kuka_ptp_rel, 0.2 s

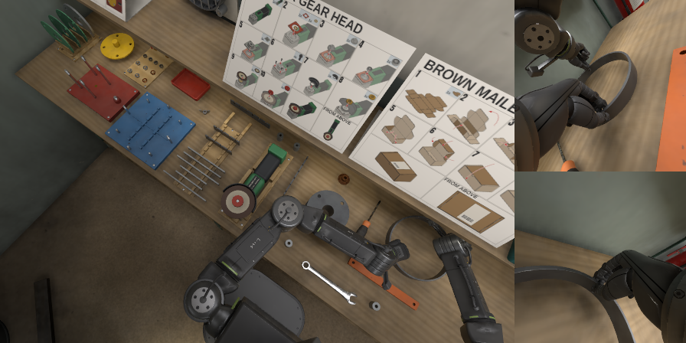R joints 104 40 -123 75 58 -61 91, 676 -352 38, 11 -9 -99, 75 -64 14, 0, tips 13 33 104, 20 43 105, 7 44 105, -8 34 49, -18 33 44. L joints 85 -3 -94 82 48 -57 58, 512 -213 40, 11 -9 -99, -76 64 -14, 0, tips 14 -34 104, 21 -45 106, 7 -44 105, -8 -34 48, -18 -34 44. Torso joints 613. Base. Camera 197 149 1013, 29 18 -94, 57 -82 2

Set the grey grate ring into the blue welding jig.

R: PTP_REL {A1 2.44, A2 4.83, A3 1.85, A4 9.69, A5 -2.21, A6 -5.13, A7 1.47}
R: GRIP(0.2)
L: PTP_REL {A1 0.35, A2 1.34, A3 1.77, A4 7.88, A5 -1.59, A6 -6.16, A7 4.33}
L: GRIP(0.2)
